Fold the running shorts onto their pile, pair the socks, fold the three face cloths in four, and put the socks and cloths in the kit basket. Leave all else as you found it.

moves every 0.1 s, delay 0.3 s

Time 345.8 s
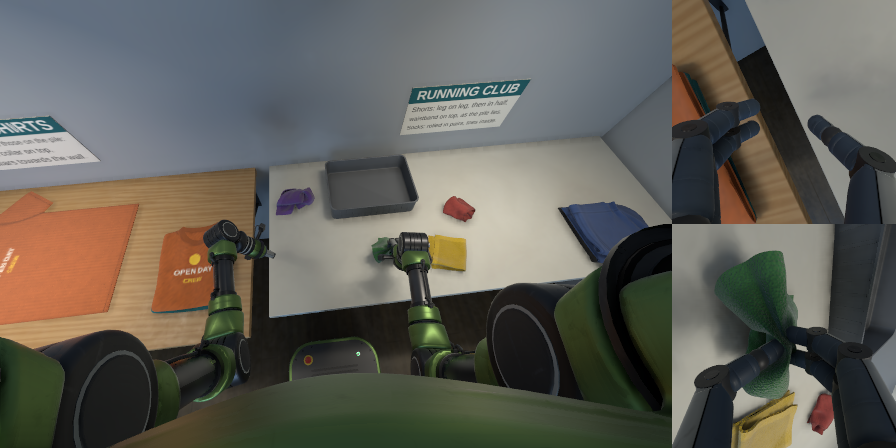C561 R553730349493578563491437577000t500493641i512510645m488507644e551654246 L429723348496593537590520461046t500532646i512469647m488469647e438653253

R503519475505500500500
R503517478504500500500t500523486
R502513482503500500500
R502510487502500500500
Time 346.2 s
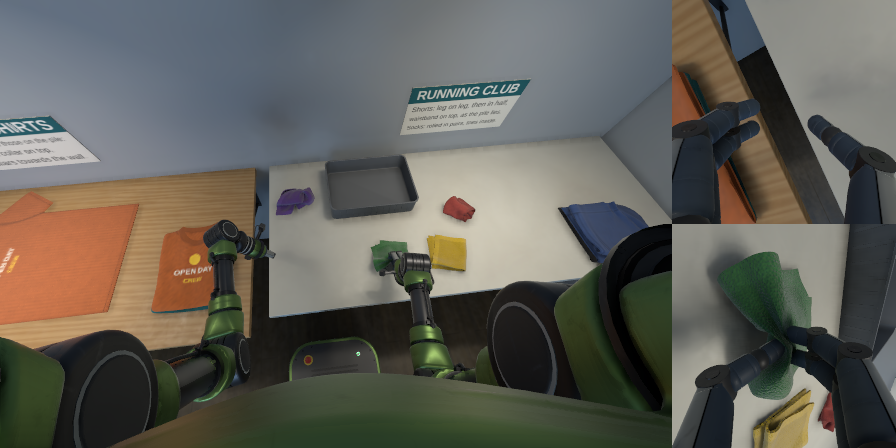C561 R554737340492573568491432573000t500493641i512510645m488508644e550653236 L429723348496593537590520461046t500532646i512469647m488469647e438653253

R501506491
R500503495501500500500
R500500499
hold
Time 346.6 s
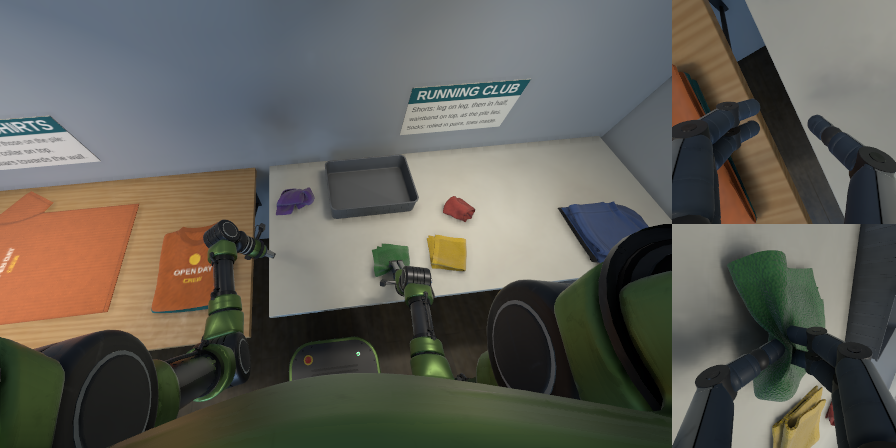C561 R555742335492571570492429570000t500493641i512510645m488508644e549652231 L429723349496593537590520461046t500532646i512469647m488469647e438653253

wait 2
R500500499499500500500
R500502498t500521488i500480490m500483491
R500503498498500500500t500516492i500485493m500487494
R501503498497500500500t500514493i500486494m500488495
